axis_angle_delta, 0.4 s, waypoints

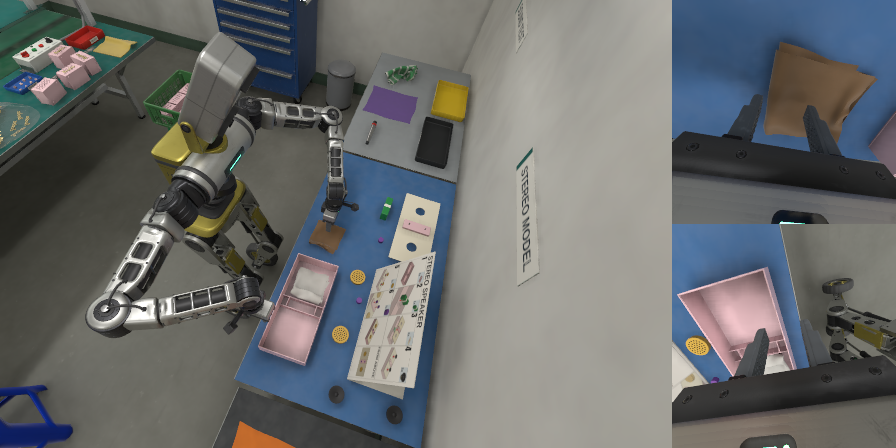R 330 -360 953, 0 0 -100, -100 1 0, 40. L 414 118 826, 0 -4 -100, -1 -100 4, 52. Base. Camera 571 -568 1932, -10 53 -84, 95 31 8

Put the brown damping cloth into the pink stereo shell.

right position: 0.0 0.0 -0.1; rotation: 0.02 -1.00 0.01 0.6
left position: 0.4 -0.5 -3.2; rotation: 0.06 -0.97 0.25 0.1; gripper: 4.4
base: 0.0 0.0 0.0
